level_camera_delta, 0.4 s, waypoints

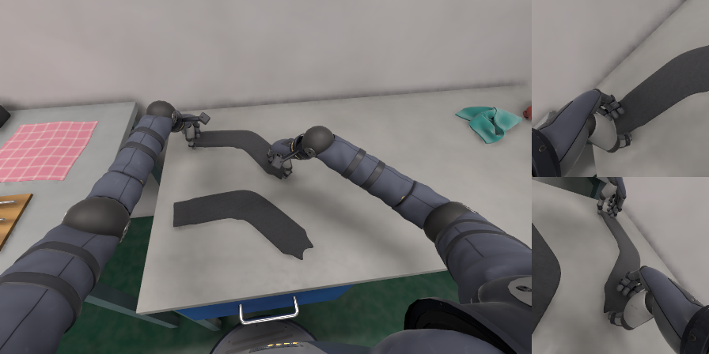R 43 559 473, -2 100 3, -58 -3 81, 41, tips 15 17 125, 21 74 125, 4 73 125, -13 74 121, -28 75 109. L -250 559 603, 1 100 4, -1 4 -100, 38, tips 15 -20 124, 21 -74 125, 4 -73 125, -12 -74 122, -27 -77 109. Base. Head -12 52. Camera 1375, 0 79 62, 100 0 0

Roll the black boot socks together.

R498503504500499499487t500507500i500493500m500492500r500492500l500492500 L500501505500501501488t500494500i500507500m500508500r500508500l500507500 B500500500 E500500
